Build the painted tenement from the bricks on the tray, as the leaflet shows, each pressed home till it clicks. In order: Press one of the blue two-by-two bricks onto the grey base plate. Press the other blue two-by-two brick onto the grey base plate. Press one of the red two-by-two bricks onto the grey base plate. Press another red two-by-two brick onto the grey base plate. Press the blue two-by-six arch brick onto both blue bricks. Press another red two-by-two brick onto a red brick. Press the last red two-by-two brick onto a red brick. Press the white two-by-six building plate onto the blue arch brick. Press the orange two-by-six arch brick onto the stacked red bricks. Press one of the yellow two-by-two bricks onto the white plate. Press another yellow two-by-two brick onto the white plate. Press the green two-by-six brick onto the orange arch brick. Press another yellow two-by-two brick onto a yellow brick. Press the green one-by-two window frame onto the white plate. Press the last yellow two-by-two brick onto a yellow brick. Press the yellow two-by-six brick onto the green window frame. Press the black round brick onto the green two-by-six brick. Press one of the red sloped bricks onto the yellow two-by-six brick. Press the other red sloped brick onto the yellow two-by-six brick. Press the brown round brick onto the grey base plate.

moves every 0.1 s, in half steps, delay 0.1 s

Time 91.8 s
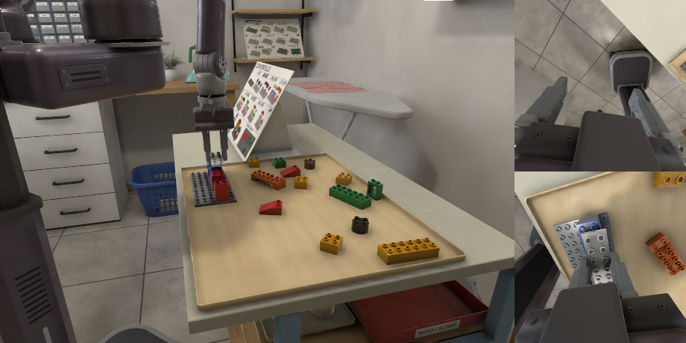C521 R472573462501600499598499521031e472446465 L398512534500600500567500426094e381407487

R500498500502498501500
hold
hold
R499500497
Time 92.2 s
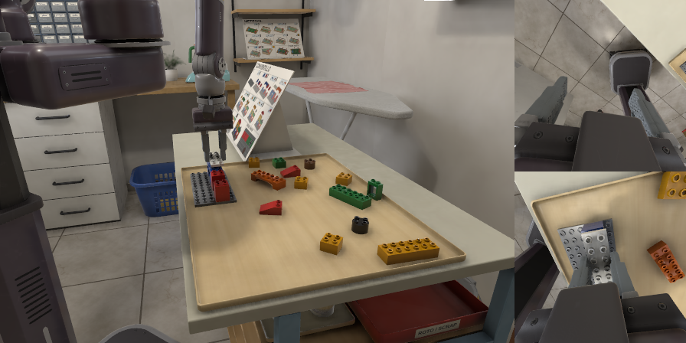C521 R472573463500600500598500522031e472446465 L398512534500600500567500426094e381407487

hold
R498502499
R495508497
R495510497
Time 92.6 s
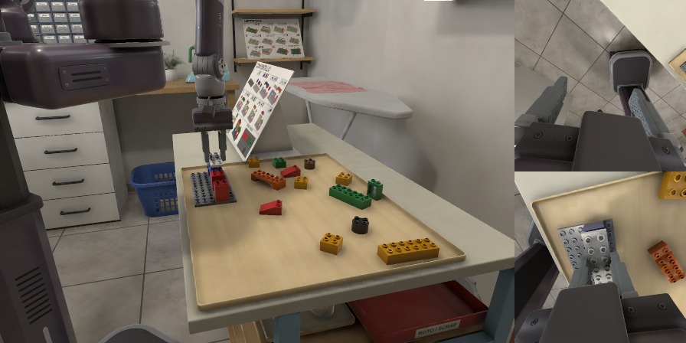C521 R471574463500600500598500522031e472447465 L398512534500600500567500426094e381407487

R498506496
hold
R503500499
R502500501
R498500503
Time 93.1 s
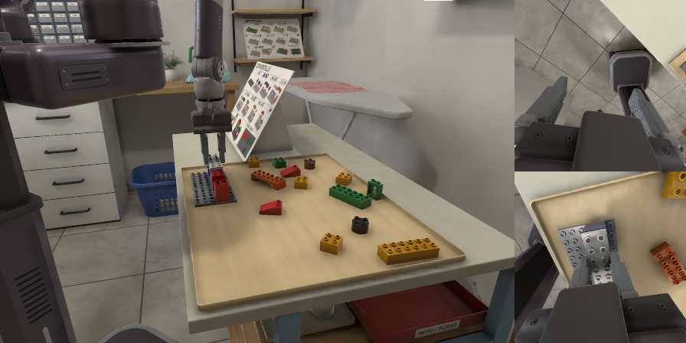C521 R471575463500600500598500522031e472448466 L398512534500600500567500426094e381407487

R494502501
R495502497
R497502493
R501502491
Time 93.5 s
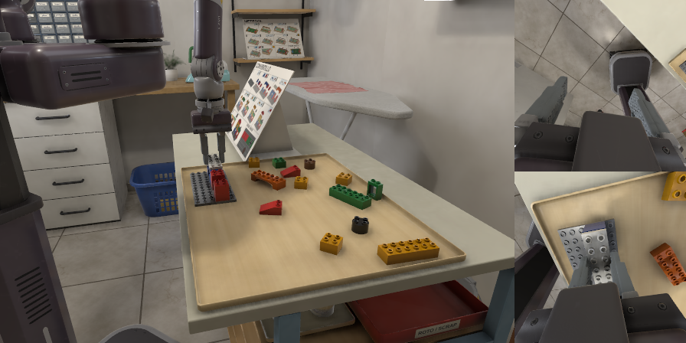C521 R471575463500600500598500522031e471448466 L398512534500600500567500426094e381407487

R503502492
R502504497
hold
R500502500
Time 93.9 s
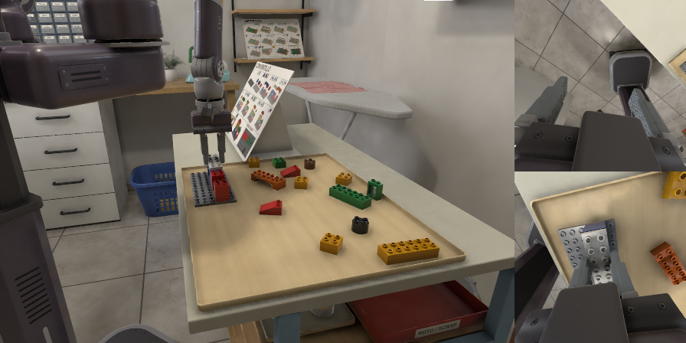C521 R471575463500600500598500522031e472448466 L398512534500600500567500426094e381407487

R500500500500500500510
R501500498500500500508
R499500497
hold
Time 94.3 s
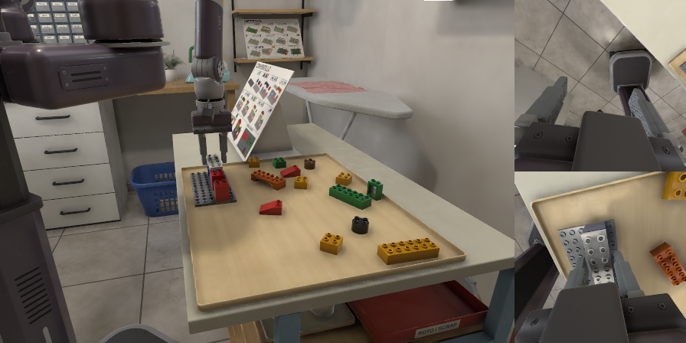C521 R471575463500600500598500522039e472448466 L398513534500600500567500426094e381407487

R499490497
R501476498e500478500 Le502502501
R501474498500500500470
hold
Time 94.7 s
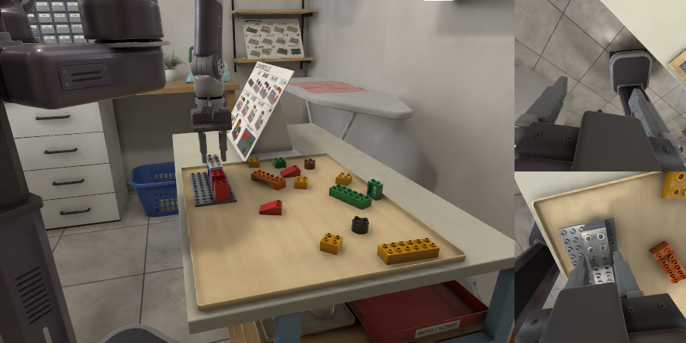C521 R471572463500600500598500522024e472444465 L398512534500600500567500426094e381407487

hold
hold
R498502499
R498506499
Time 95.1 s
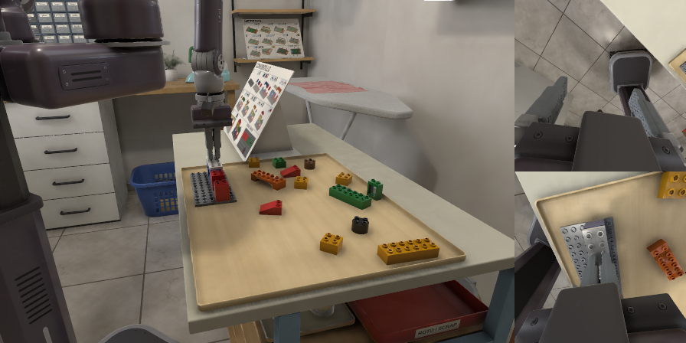C521 R471571463500600500598500522008e472444465 L398512534500600500567500426094e381407487

R499508497
R499510497
R501512498
R500518500
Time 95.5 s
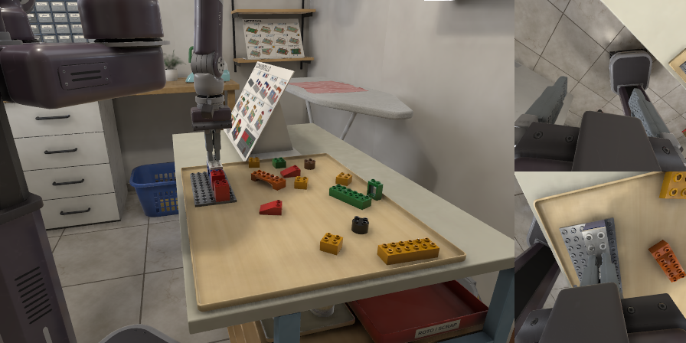C521 R471573463500600500598500522008e472445466 L398512534500600500567500426094e381407487

R500524500
R500526500
R500524500
R502500501
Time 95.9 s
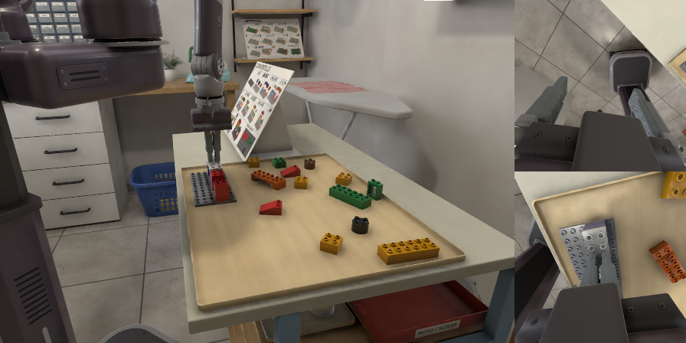C521 R471573463500600500598500522008e472446466 L398512534500600500567500426094e381407487

hold
hold
R499500497 L499498497
hold
R505494496500498500500
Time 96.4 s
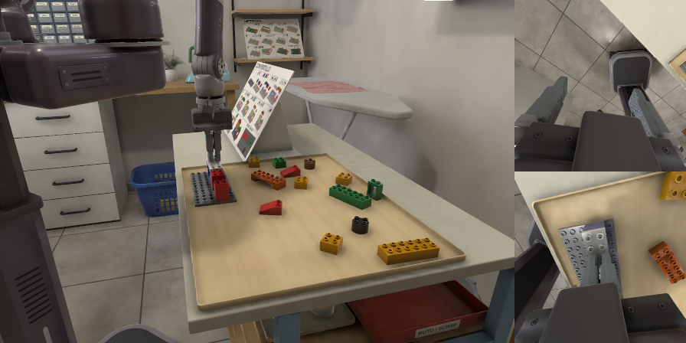C521 R471573463500600500598500522008e472446466 L398512534500600500567500426094e381407487

R513480494500494500500
R534472491500488500500
R563484483500478500500
R585504478500470500538
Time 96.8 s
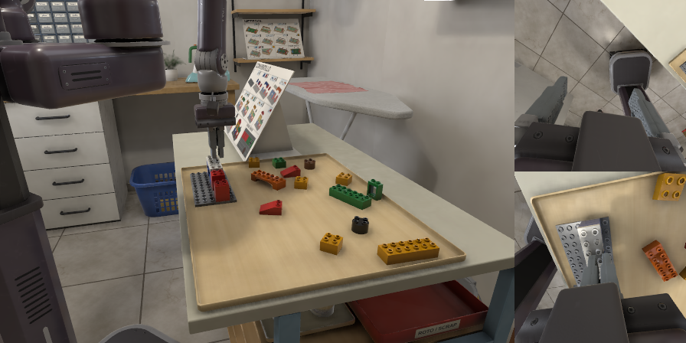C521 R475570462500600500596500526008e475443463 L398513534500600500567500426094e381407487

R592518478500468500500
R592524478501466498500
R585524478501466498500
R571524481501468498500
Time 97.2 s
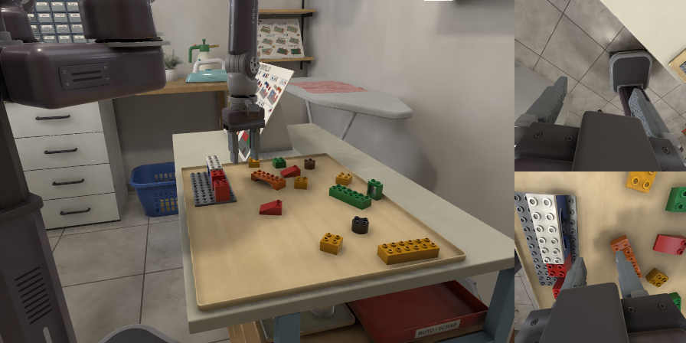C521 R494573458500600500588500548046e492446455 L398513534500600500567500426094e381407487

R553526486501468498500
R533522493500472500500
R515510498498484499500
hold
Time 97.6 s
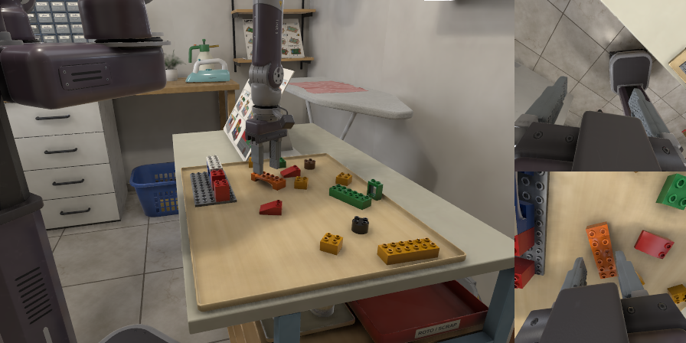C521 R506579454500600500574500567046e501452450 L398512534500600500567500426094e381407487

R499498502501500498500
hold
hold
R497504501
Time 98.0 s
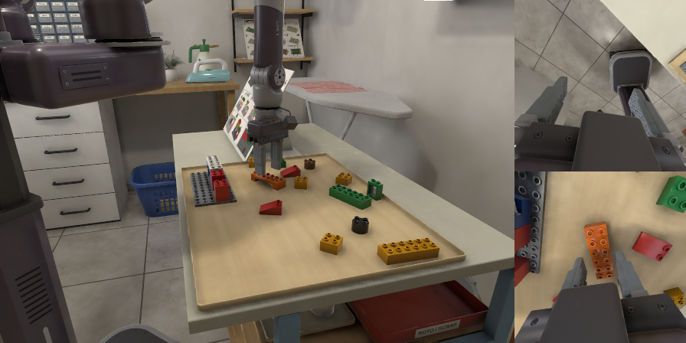C521 R506579455500600500573500568046e501452450 L398512534500600500567500426094e381407487

R498514503
R499524502
R500530500
R498526499
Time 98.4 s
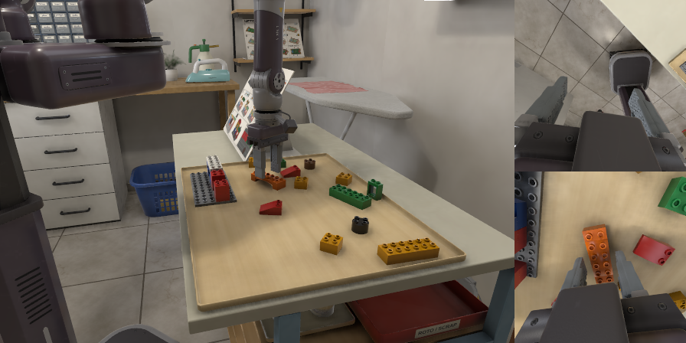C521 R506582455500600500573500568046e501455451 L398513534500600500567500426094e381407487

R498516499
hold
hold
hold
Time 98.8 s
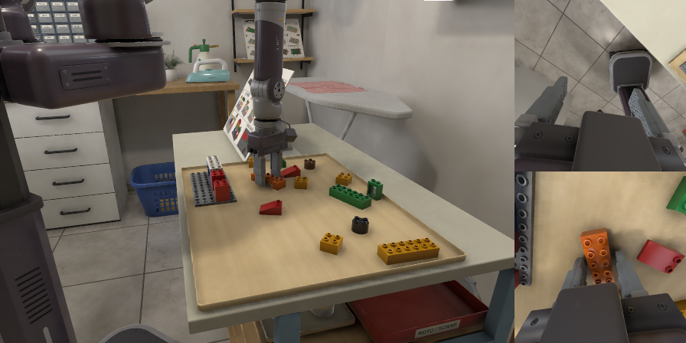C521 R506586455500600500574500568046e501459451 L398512534500600500567500426094e381407487

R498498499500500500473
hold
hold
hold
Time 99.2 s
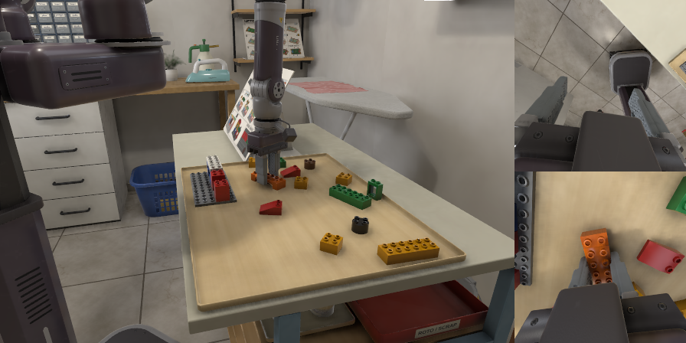C521 R506586455500600500574500568030e501459451 L398513534500600500567500426094e381407487

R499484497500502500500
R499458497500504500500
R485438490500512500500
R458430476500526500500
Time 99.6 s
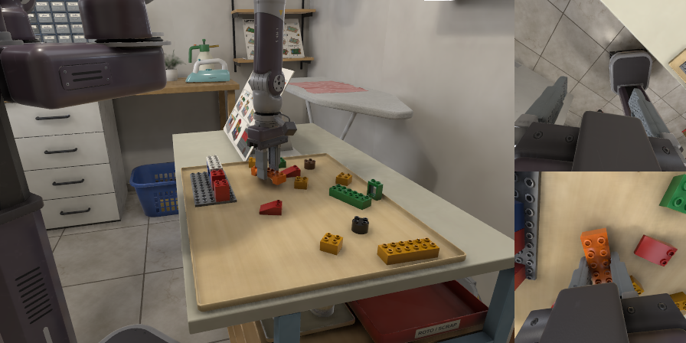C521 R505578455500600500576500565031e500451450 L398513534500600500567500426094e381407487

R434438463500534500500
R417460452500536500500e469462509 Le502502501
R410482448499536502500
R412494449499538502500
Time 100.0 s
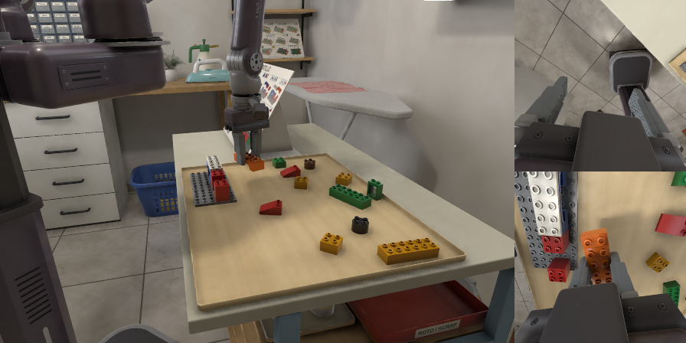C521 R489570446501600500590499543030e493443451 L398513534500600500567500426094e381407487

R426500456499534502500
R444508465500530500500
R464510478500520500500
R483506489
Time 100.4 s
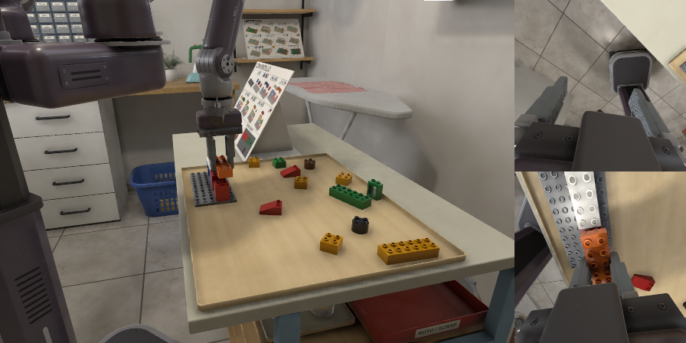C521 R477571439501600500597499523030e488447455 L398513534500600500567500426094e381407487

hold
hold
hold
R501498498500502500500
R501500498
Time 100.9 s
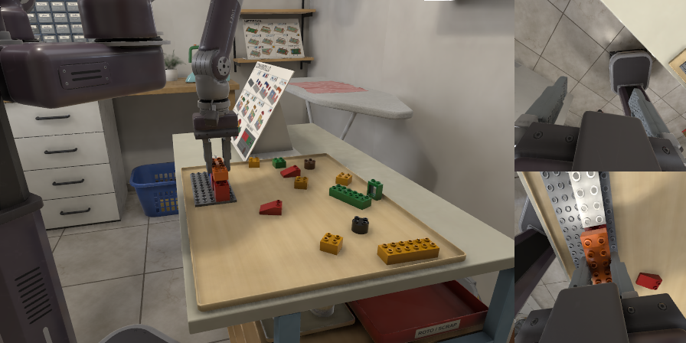C521 R476571439501600500597499522030e488447455 L398513534500600500567500426094e381407487

R500506500
R500514500
R499514502
R499508502
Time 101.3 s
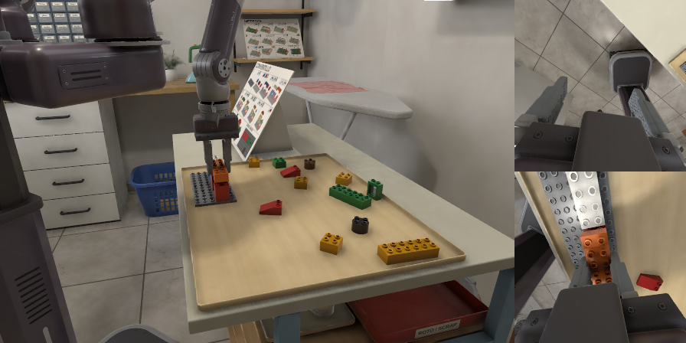C521 R477573439501600500598499522030e488449456 L398513534500600500567500426094e381407487

R498502499
R500502496
R501502498
R503500502
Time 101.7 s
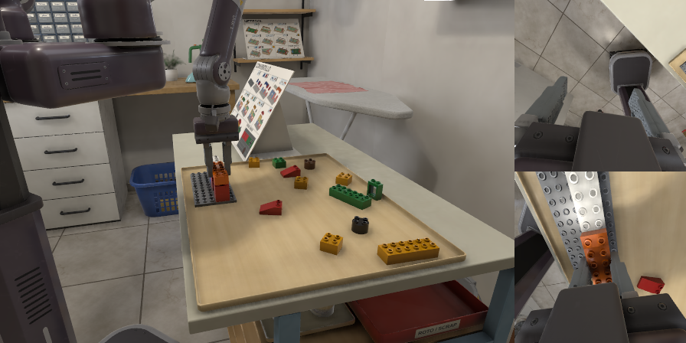C521 R477574439501600500598499522030e489450456 L398513534500600500567500426094e381407487

R501500503
R497500501
R494500498
R493500496
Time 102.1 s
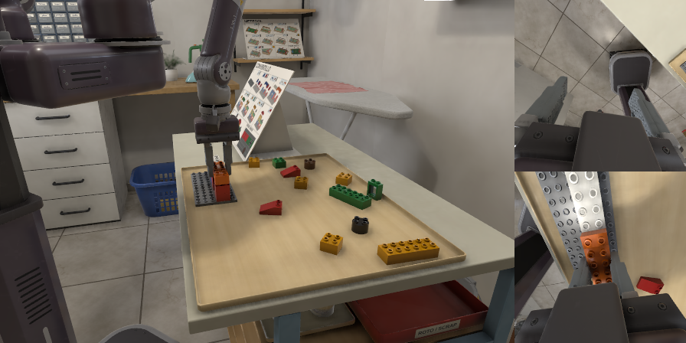C521 R477574439501600500598499522030e488450456 L398513534500600500567500426094e381407487

R497500493
R502502494
R502508497
R500514500
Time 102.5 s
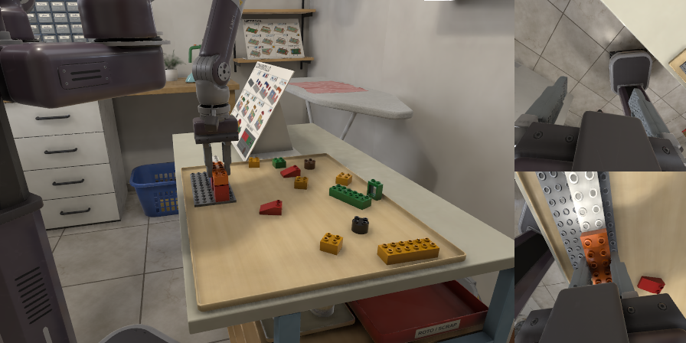C521 R476574439501600500598499522030e488450456 L398513534500600500567500426094e381407487

R500516500
R500514500
hold
hold
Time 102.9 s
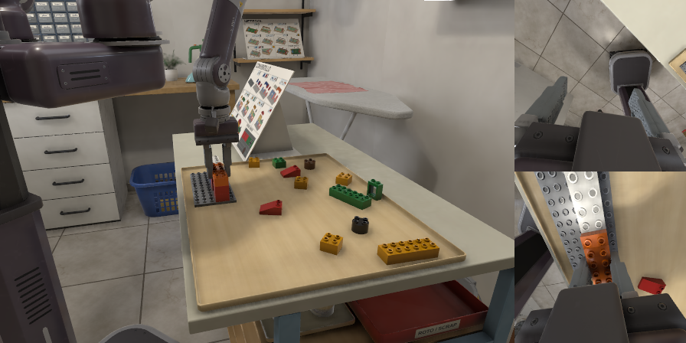C521 R476575439501600500598499522030e488451456 L398513534500600500567500426094e381407487

R500506500
R500500500500500500510
R500498500500500500508
hold
hold
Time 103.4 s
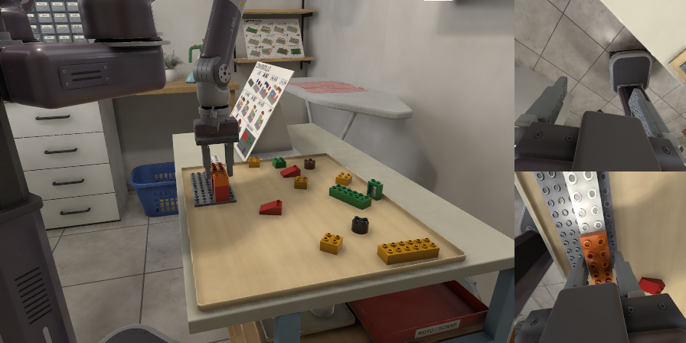C521 R477575439501600500598499522038e488451456 L398513534500600500567500426094e381407487

hold
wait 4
R499500497
hold
hold
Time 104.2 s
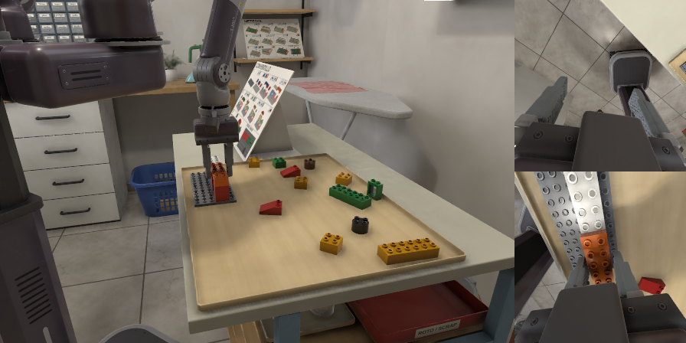C521 R476575439501600500598499522038e488451456 L398513534500600500567500426094e381407487

hold
R499472497500502500500
R503444499500506500500
R519428503500512500500
R542432508500518500507
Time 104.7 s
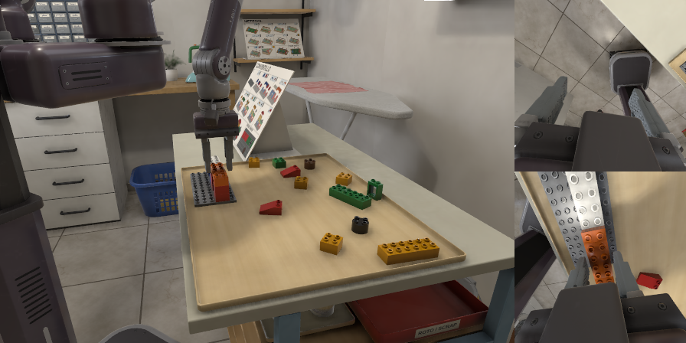C521 R477569439501600500598499520038e487445455 L398513534500600500567500426094e381407487

R571462512500520500500
R594500516500522500500
R601526519500522500500
R600534521500520500500
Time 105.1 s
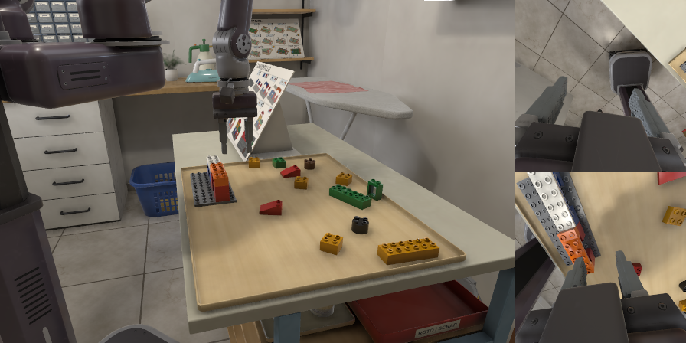C521 R493562442500600500600500504045e496436444 L398512534500600500567500426094e381407487

R597538519500520500500
R595540518501520498500
R593540518501520498500
R582540516501522498500
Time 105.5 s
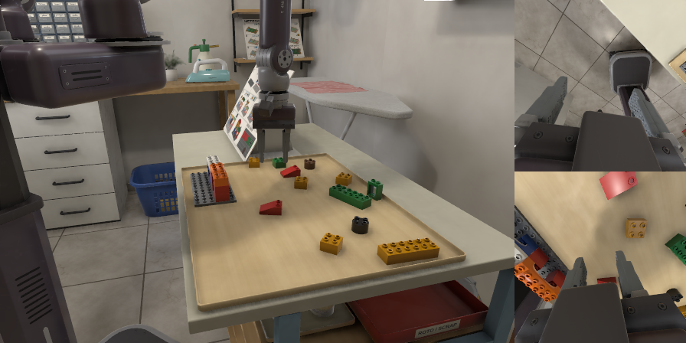C521 R511570446500600500600500491045e504443441 L398513534500600500567500426094e381407487

R566538511501522498500
R545530507501520498500
R521516504
hold
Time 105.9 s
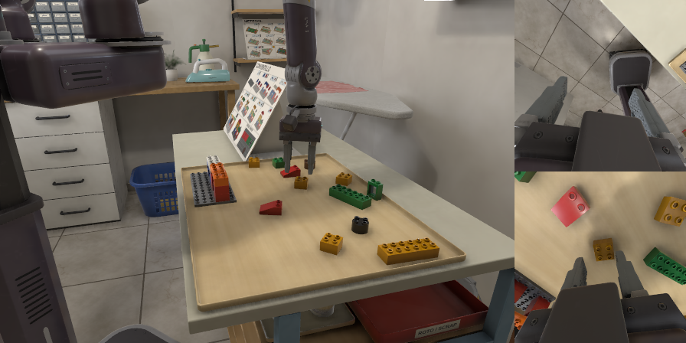C521 R526578449499600500597501475045e511453439 L399513534500600500567500426094e381407487

hold
R498498499
R500502500
R501518498500502500500
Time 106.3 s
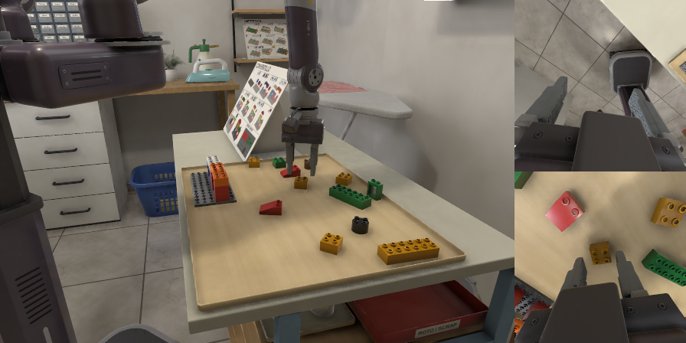C521 R526578449500600500597500475045e511454439 L398512534500600500567500426094e381407487

R501534498
R500534500
R498526499
R498514499
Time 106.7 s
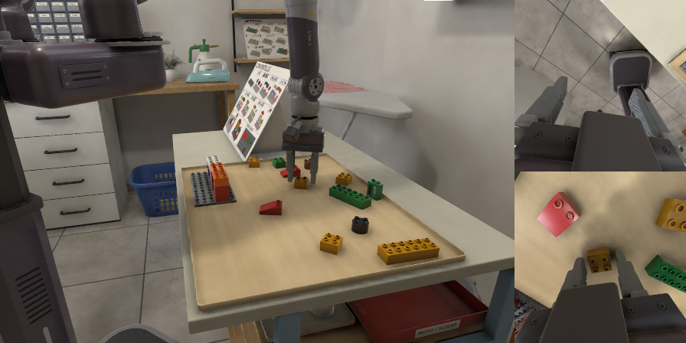C521 R527584449500600500597500474045e512459440 L398513534500600500567500426094e381407487

hold
hold
R497498498500500500473
hold
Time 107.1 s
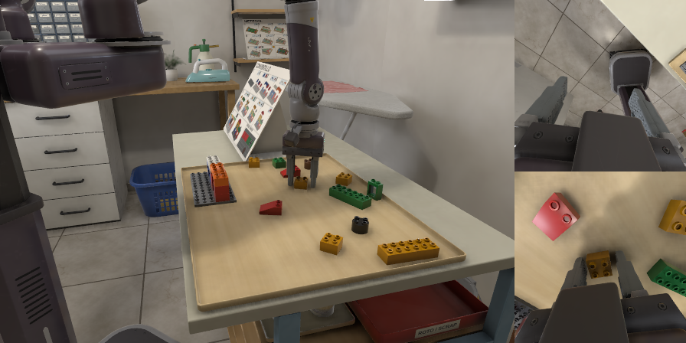C521 R527586449500600500597500474045e513461440 L398512534500600500567500426094e381407487

R498498499
hold
R498492499
R494472501501498498500
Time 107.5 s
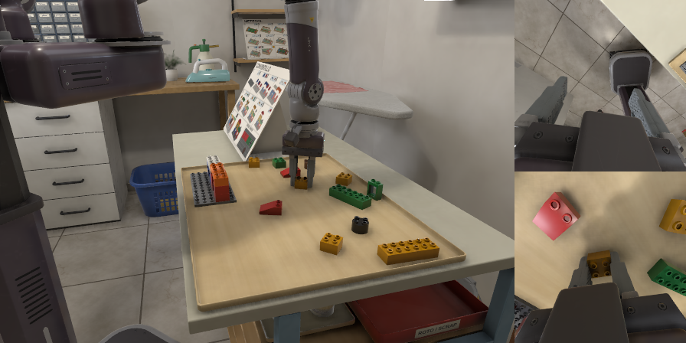C521 R527586449500600500597500474031e512460440 L398513534500600500567500426094e381407487

R485450505501496498500
R455442514500488500500
R425448526499482502500
R406460533499478502500
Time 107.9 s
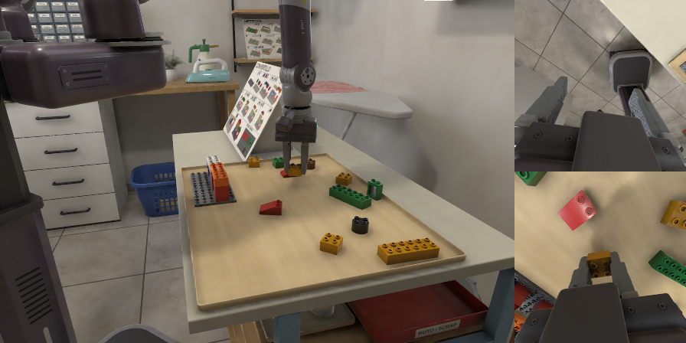C521 R518575452501600500598500482031e506449443 L398512534500600500567500426094e381407487

R399474536499478502500
R397484536500476500500
R397488536500476500500e429486559 Le500502500
R397488536500478500500e423488555
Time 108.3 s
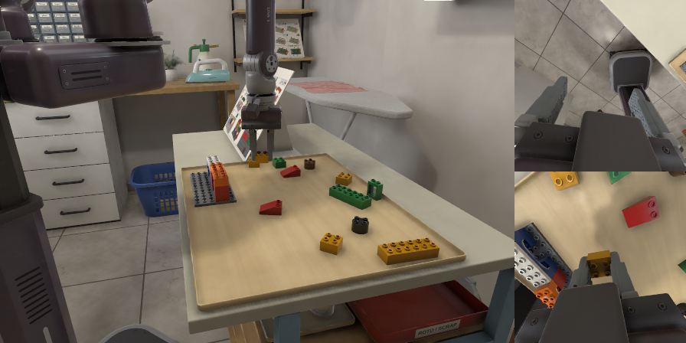C521 R497571460501600500600499499031e492444455 L398513534500600500567500426094e381407487

R398488538499478502500e417490549
R401492537499476502500e414492543
R409496532500478500500e420498537
R427502525502480501500e435504528
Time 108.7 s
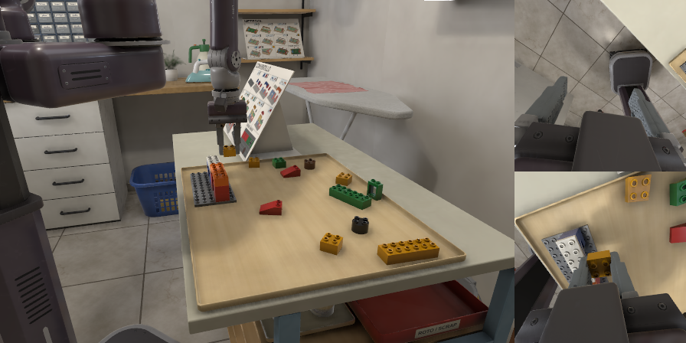C521 R479570467501600499599499513031e479443463 L398513534500600500567500426094e381407487

R449506517502484501500e455508519
R473506509501490503500e477508509
Re493504503
hold
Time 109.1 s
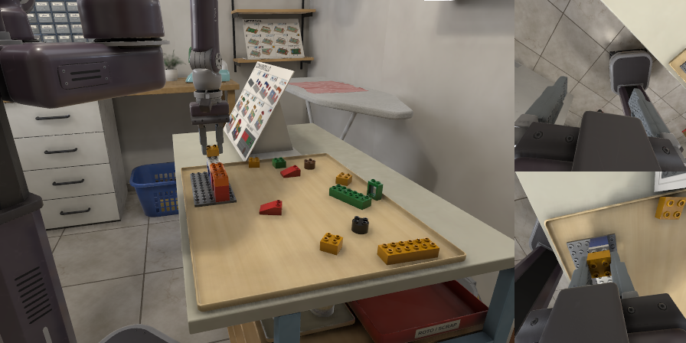C521 R469571470500600500598500522031e468443467 L398513534500600500567500426094e381408487

R501500498
hold
hold
R498504499
R499510497
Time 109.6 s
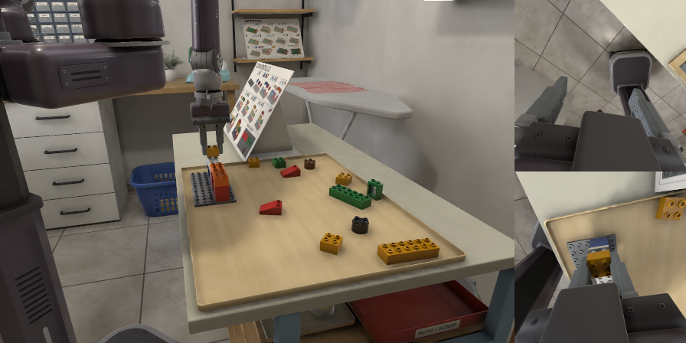C521 R469571470500600500598500522031e468444467 L398513534500600500567500426094e381408487

R500508496500502500500
hold
R502500497
R503500499
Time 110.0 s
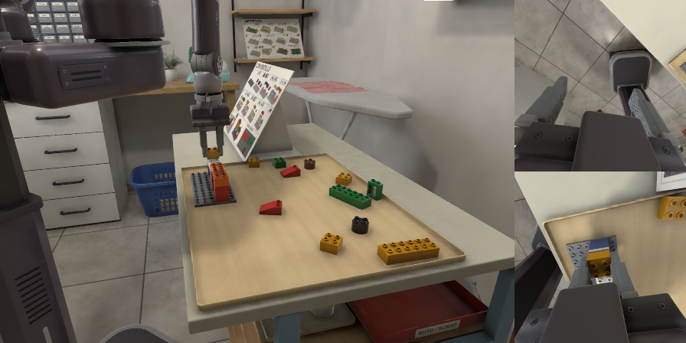C521 R469572470500600500598500521031e469445468 L398513534500600500567500426094e381408487

R499500502
R495500504
R496500500
R496500495
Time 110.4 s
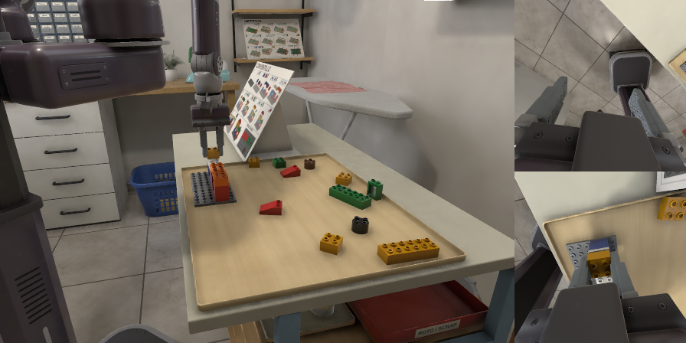C521 R469572471500600500598500521031e468445468 L398513534500600500567500426094e381408487

R500500493
R503500492
R503506495
R500512500
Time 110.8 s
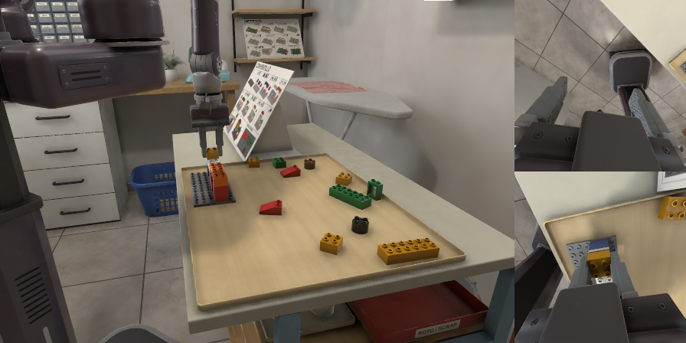C521 R469573470500600500598500521031e468445468 L398513534500600500567500426094e381408487

R500514500
R500514500
R500506500
R500498500501500498510
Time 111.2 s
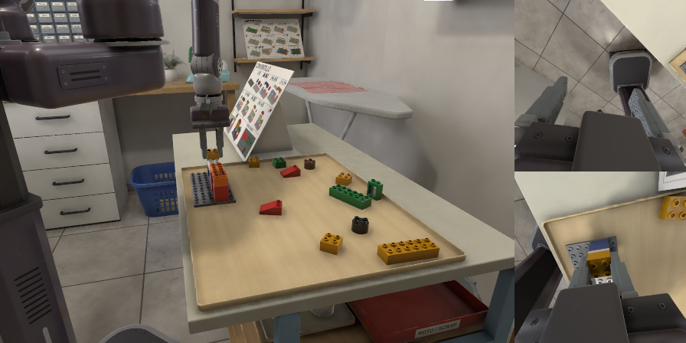C521 R469573470500600500598500521031e469446468 L398513534500600500567500426094e381408487

R500498500501500498508
hold
hold
hold
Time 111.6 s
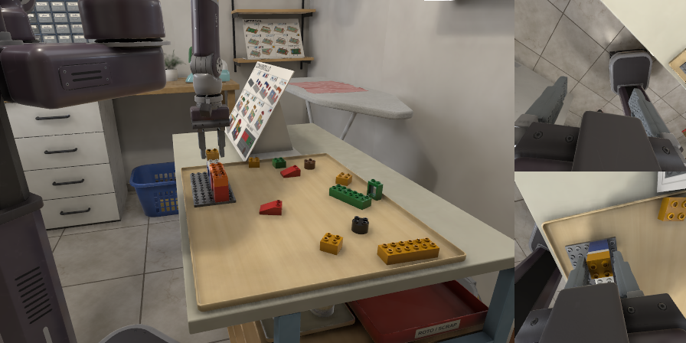C521 R469573470500600500598500521039e468446468 L398513534500600500567500426094e381408487

hold
hold
R501472498500504500500
R504442498500508500500
